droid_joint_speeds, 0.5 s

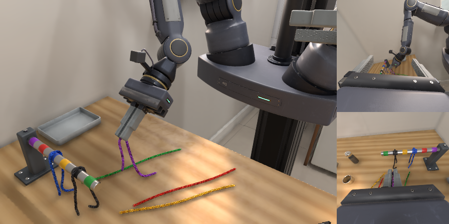R joints -9 52 10 109 36 -41 133, 595 -47 948, 81 11 -58, 13 -99 0, 4. L joints 33 12 1 113 63 87 21, 404 202 1186, 29 -96 -7, -87 -23 -44, 110. Torso joints 569. Camera 882 381 1313, -60 -61 -52, -71 70 0

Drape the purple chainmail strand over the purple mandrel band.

[0.21, -0.37, -0.12, -0.20, 0.09, 0.57, -0.29, 1.00, 0.00, 0.00, 0.00, 0.00, 0.00, 0.00, 0.00, 0.00, 0.000]
